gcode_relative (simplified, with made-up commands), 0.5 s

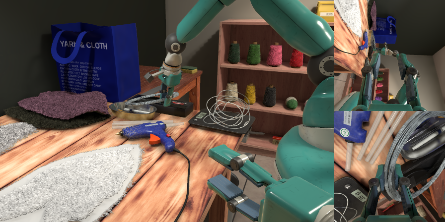R 459 -549 88, 17 -24 -96, 55 -78 29, 15. L 418 146 236, 47 -88 0, 0 0 100, 36. Camera 504 452 446, -5 -93 -37, -100 6 -2

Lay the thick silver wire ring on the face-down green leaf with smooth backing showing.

T1 G91 G1 X17.1 Y-24.2 Z58.3 A-15.5 B-10.9 C1.5 S0.0
